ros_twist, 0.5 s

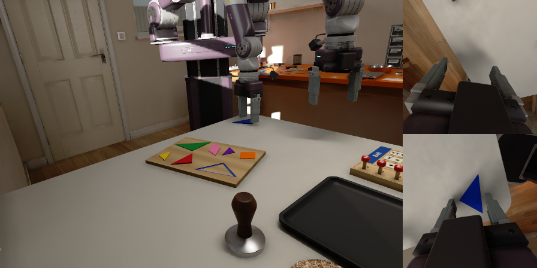R 389 83 23, 0 -1 -100, -95 -30 0, 64. L 581 258 112, -1 0 -100, -1 -100 0, 94. Camera 1194 -121 277, -93 4 -35, 7 99 -8

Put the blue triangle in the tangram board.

right_twist: {linear: {x: 0.000, y: -0.002, z: -0.021}, angular: {x: 0.01, y: 0.01, z: 0.00}}
right_gripper: {position: 0.053}
left_twist: {linear: {x: 0.000, y: 0.000, z: 0.000}, angular: {x: 0.00, y: 0.00, z: 0.00}}
left_gripper: {position: 0.094}
